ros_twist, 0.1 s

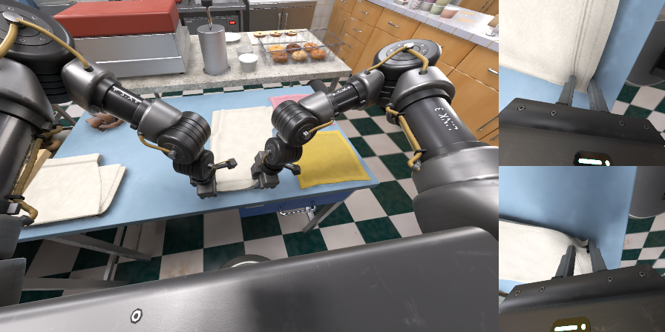R 417 -80 858, 16 27 -95, -99 0 -17, 26. L 415 72 857, 19 -5 -98, -98 0 -19, 25. Base. Head -9 54. Camera 120 -11 1376, 58 -9 -81, -15 -99 0

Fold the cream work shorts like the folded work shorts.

right_twist: {linear: {x: 0.012, y: -0.001, z: 0.000}, angular: {x: 0.00, y: 0.00, z: 0.00}}
right_gripper: {position: 0.021}
left_twist: {linear: {x: -0.002, y: 0.000, z: 0.000}, angular: {x: 0.03, y: -0.15, z: -0.01}}
left_gripper: {position: 0.021}
cmd_vel: {linear: {x: 0.000, y: 0.000}, angular: {z: 0.00}}
head: {pan: 0.00, tilt: 0.00}
